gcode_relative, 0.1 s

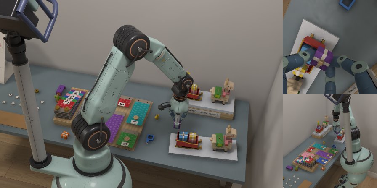R 283 -295 133, -4 0 -100, 100 7 -4, 18, tips 0 -37 146, 6 4 145, -5 4 145. Base. Camera -800 -402 1354, 69 18 -70, 25 -97 -1

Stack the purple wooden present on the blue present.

G91 G1 X-5.3 Y-8.1 Z-3.1 A0.0 B0.0 C0.0 S2.8
